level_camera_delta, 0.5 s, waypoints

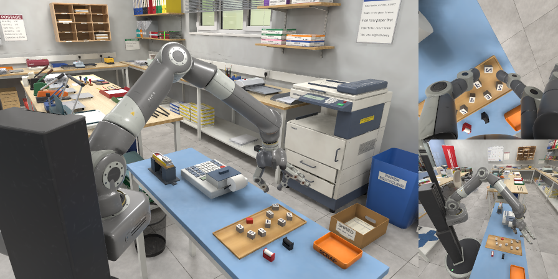R 252 595 1018, 14 99 7, 99 -14 -1, 31, tips 0 -28 176, 30 122 160, 0 26 178, -30 125 157. Base. Camera 694, 0 36 93, 100 0 0

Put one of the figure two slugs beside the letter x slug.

R514540482492504512499t500500500i500503497m500500500r500499500 B500500499
